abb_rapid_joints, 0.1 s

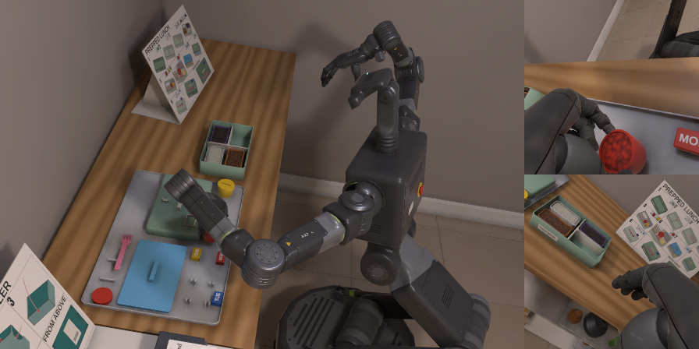R joints 140 76 -62 127 -64 103 -139, 311 -273 282, 0 -1 -100, 94 34 0, 96, tips 15 -12 123, 21 106 124, 4 106 125, -13 107 122, -28 104 102. L joints 99 70 -77 91 126 -99 -86, 436 346 60, 0 0 -100, 40 92 0, 26, tips 15 -18 124, 15 -75 125, 6 -44 70, -10 -40 62, -21 -40 55. Torso joints 146. Base. Camera -129 1528 1321, 27 -73 -62, -89 -44 12
T_ROB_R: MoveAbsJ [139.7,75.9,-62.3,126.8,-64.4,103.2,-139.3], vmax, fine, tool0;
T_ROB_R: g_MoveTo 96.0;
T_ROB_R: Set_thumb [15.0,-12.1,123.1];
T_ROB_R: Set_index [21.1,105.7,124.2];
T_ROB_R: Set_middle [4.0,106.3,125.3];
T_ROB_R: Set_ring [-12.5,106.7,121.6];
T_ROB_R: Set_little [-28.1,104.4,102.2];
T_ROB_L: MoveAbsJ [98.7,69.8,-76.6,91.1,126.1,-99.1,-86.0], vmax, fine, tool0;
T_ROB_L: g_MoveTo 26.1;
T_ROB_L: Set_thumb [15.3,-18.0,123.9];
T_ROB_L: Set_index [15.5,-74.5,125.2];
T_ROB_L: Set_middle [6.2,-43.6,69.7];
T_ROB_L: Set_ring [-9.6,-39.8,61.6];
T_ROB_L: Set_little [-20.9,-39.7,55.4];
Set_torso [145.9];
Set_base [0.0,0.0,0.0];

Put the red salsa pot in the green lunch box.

T_ROB_R: MoveAbsJ [140.1,75.6,-62.1,126.5,-64.2,103.6,-139.2], vmax, fine, tool0;
T_ROB_R: Set_thumb [14.9,-12.0,123.1];
T_ROB_L: MoveAbsJ [105.6,68.0,-77.3,90.9,128.7,-101.1,-79.4], vmax, fine, tool0;
T_ROB_L: g_MoveTo 11.3;
T_ROB_L: Set_thumb [16.2,-32.6,121.4];
T_ROB_L: Set_index [17.3,-59.7,122.2];
T_ROB_L: Set_middle [6.2,-43.6,66.7];
T_ROB_L: Set_ring [-9.6,-39.8,58.7];
T_ROB_L: Set_little [-20.4,-40.1,54.3];
Set_torso [143.9];
Set_base [0.0,-0.2,0.0];
